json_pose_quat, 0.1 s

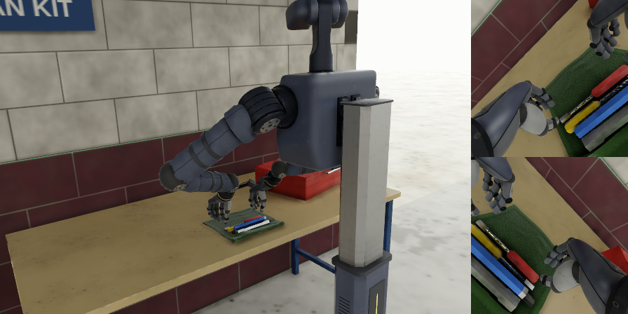R 471 -92 55, 4 0 -100, 99 16 4, 23, tips 15 28 125, 21 65 126, 4 66 125, -13 67 122, -27 68 109. L 479 90 57, 5 -1 -100, -98 20 -5, 23, tips 15 -28 124, 21 -65 125, 4 -66 125, -13 -66 121, -28 -69 109. Base. Camera -714 912 697, 77 -58 -25, -61 -79 -4
{"right": {"position": [0.471, -0.092, 0.055], "rotation": [0.013, 0.648, 0.761, 0.013], "gripper": 0.023, "thumb": [0.015, 0.028, 0.125], "index": [0.021, 0.065, 0.126], "middle": [0.004, 0.066, 0.125], "ring": [-0.013, 0.067, 0.122], "little": [-0.027, 0.068, 0.109]}, "left": {"position": [0.479, 0.090, 0.057], "rotation": [0.016, -0.632, 0.775, -0.016], "gripper": 0.023, "thumb": [0.015, -0.028, 0.124], "index": [0.021, -0.065, 0.125], "middle": [0.004, -0.066, 0.125], "ring": [-0.013, -0.066, 0.121], "little": [-0.028, -0.069, 0.109]}, "base": [0.000, 0.000, 0.000]}

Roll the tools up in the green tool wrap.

{"right": {"position": [0.452, -0.098, 0.059], "rotation": [0.045, 0.663, 0.746, 0.044], "gripper": 0.024, "thumb": [0.015, 0.027, 0.125], "index": [0.021, 0.066, 0.126], "little": [-0.027, 0.069, 0.109]}, "left": {"position": [0.460, 0.094, 0.061], "rotation": [0.049, -0.647, 0.759, -0.051], "gripper": 0.024, "thumb": [0.015, -0.027, 0.124], "index": [0.021, -0.066, 0.126], "middle": [0.004, -0.067, 0.125], "ring": [-0.013, -0.067, 0.121]}}
